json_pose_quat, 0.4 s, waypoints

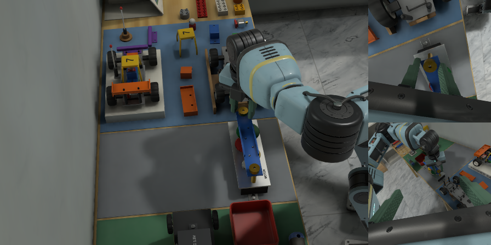R 409 -38 1157, 15 87 -48, 97 -22 -10, 110. L 486 258 873, 0 0 -100, -96 28 0, 35. Base. Camera 373 1171 1887, 18 -63 -75, -97 -23 -5
{"right": {"position": [0.409, -0.038, 1.157], "rotation": [0.351, -0.687, -0.517, -0.370], "gripper": 0.110}, "left": {"position": [0.486, 0.258, 0.873], "rotation": [0.000, 0.598, -0.801, 0.002], "gripper": 0.035}, "base": [0.000, 0.000, 0.000]}

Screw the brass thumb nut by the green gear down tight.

{"left": {"position": [0.486, 0.257, 0.873], "rotation": [-0.003, 0.902, -0.432, 0.002]}}
